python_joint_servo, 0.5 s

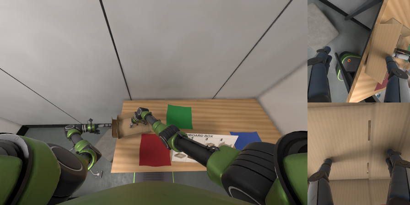R joints -36 30 37 44 -60 90, 483 150 16, 0 -1 -100, 27 -96 1, 126, tips 0 -75 145, 12 74 147, -12 74 147. L joints 54 17 56 60 -112 56, 427 442 78, 25 -44 -86, 26 -83 50, 126, tips 0 75 145, 12 -74 147, -12 -74 147. Torso joints 752. Base. Camera 101 1 967, 56 0 -83, -1 -100 0
right.servo_j([-0.623, 0.524, 0.642, 0.766, -1.041, 1.564])
right.gripper.move(0.126)
right.move_thumb(0.000, -0.075, 0.145)
right.move_index(0.012, 0.074, 0.147)
right.move_middle(-0.012, 0.074, 0.147)
left.servo_j([0.946, 0.303, 0.981, 1.043, -1.960, 0.977])
left.gripper.move(0.126)
left.move_thumb(0.000, 0.075, 0.145)
left.move_index(0.012, -0.074, 0.147)
left.move_middle(-0.012, -0.074, 0.147)
torso.move(0.752)
base.move(0.000, 0.000, 0.000)

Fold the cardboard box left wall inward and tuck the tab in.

right.servo_j([-0.624, 0.540, 0.579, 0.782, -1.013, 1.534])
right.gripper.move(0.117)
right.move_thumb(0.000, -0.071, 0.147)
right.move_index(0.012, 0.070, 0.148)
right.move_middle(-0.012, 0.066, 0.149)
left.servo_j([0.915, 0.261, 1.058, 1.051, -1.949, 1.011])
left.move_thumb(0.000, 0.072, 0.147)
left.move_index(0.012, -0.073, 0.147)
left.move_middle(-0.012, -0.073, 0.147)
torso.move(0.751)
